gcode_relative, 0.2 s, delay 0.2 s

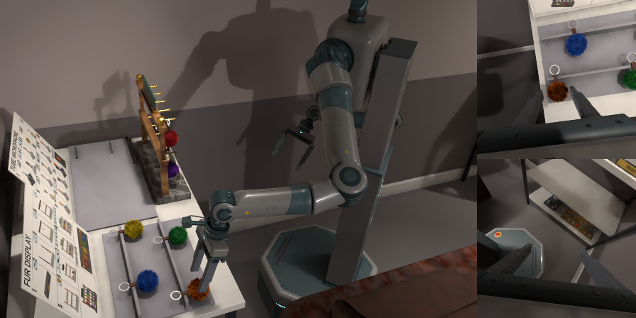R 259 -65 742, 24 54 -80, 96 -22 14, 128. L 198 834 869, 18 19 -97, 73 -68 0, 69. Base. Camera -236 1556 1828, 35 -76 -54, -90 -44 5

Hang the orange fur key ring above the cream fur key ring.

T2 G91 G1 X1.7 Y-0.4 Z-22.3
